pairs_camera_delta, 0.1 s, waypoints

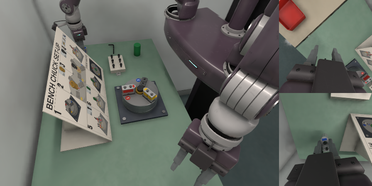R -309 -235 873, -4 63 77, 46 70 -55, 24. L 108 178 370, -25 80 55, -78 -50 37, 48. Base. Camera 624, 4 -63 -77

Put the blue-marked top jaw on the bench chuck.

R: position x=+1 y=-26 z=-32 rotation rx=-0.1 ry=+0.1 rz=-0.2 grip=-24 | L: position x=-1 y=-1 z=+0 rotation rx=+0.1 ry=+0.4 rz=+0.1 | base forward=+0 left=+0 turn_left=+0.0
